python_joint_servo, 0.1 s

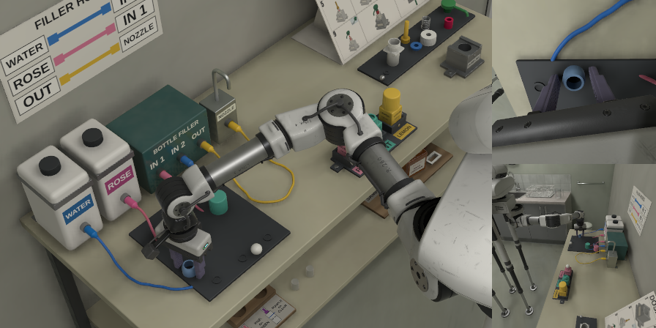R joints 39 102 -103 98 -80 76 148, 761 76 24, 0 0 -100, 100 -3 0, 47. Torso joints 632. Base. Camera 32 884 1426, 40 -58 -72, -86 -51 -7
arm.servo_j([0.679, 1.772, -1.789, 1.704, -1.395, 1.334, 2.581])
arm.gripper.move(0.047)
torso.move(0.632)
base.move(0.000, 0.000, 0.000)

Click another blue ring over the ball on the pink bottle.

arm.servo_j([0.680, 1.775, -1.791, 1.710, -1.401, 1.330, 2.588])
arm.gripper.move(0.028)
